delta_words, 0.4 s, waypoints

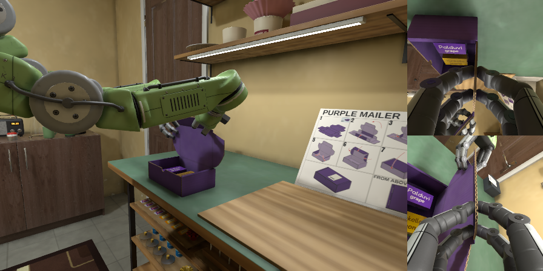R 1 79 750, -20 39 90, 51 -74 43, 0, tips 19 -5 145, 18 7 147, -18 5 145, -18 -7 146. L -110 141 920, 45 71 -54, 77 0 64, 0, tips 18 6 145, 18 -6 146, -18 -7 146, -18 6 146. Base. Camera 1136, 0 16 99, 100 -1 0

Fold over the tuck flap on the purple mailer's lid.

R left 5 down 17 near 5 tipaway 18 tipright 22t500527482i500456466m500463471r500541470 L away 1 tipaway 0t500473481i500539470m500542467r500460469 B500500500
